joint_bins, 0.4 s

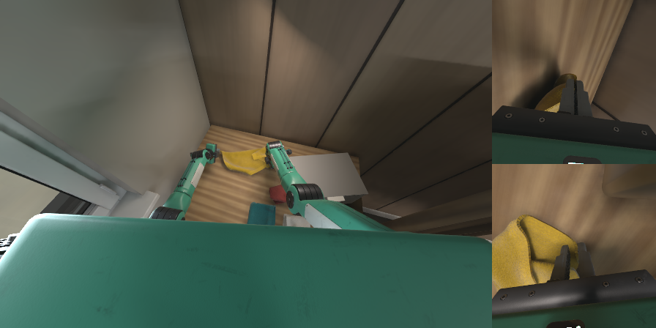R joints 36 -10 -2 31 -13 -63 81, 671 -129 815, 10 -6 -99, -93 -37 -7, 13. L joints 21 5 -7 55 28 -30 67, 732 214 866, 70 -22 -67, 67 -12 74, 2. Torso joints 927. Base. Head 3 58. Camera 123 5 1703, 53 3 -85, 5 -100 0

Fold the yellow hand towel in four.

134 128 128 118 128 131 129 15 128 128 128 128 128 128 128 0 128 128 128 128 128 128
